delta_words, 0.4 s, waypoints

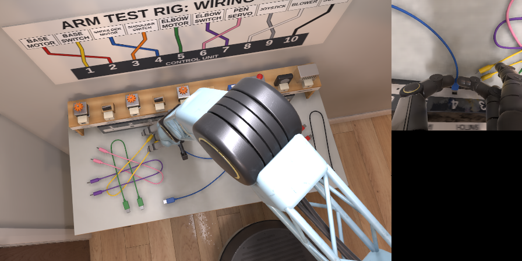R -77 1120 335, -11 98 18, -95 -5 -30, 4, tips 0 -17 160, 30 94 176, 0 10 161, -30 99 175. Base. Camera 1157, 0 96 30, 100 0 0

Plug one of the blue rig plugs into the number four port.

R left 4 down 1 away 7 tipnear 1 tipright 1 close 4t500516489i500500500m500477485r500500500 B500500500
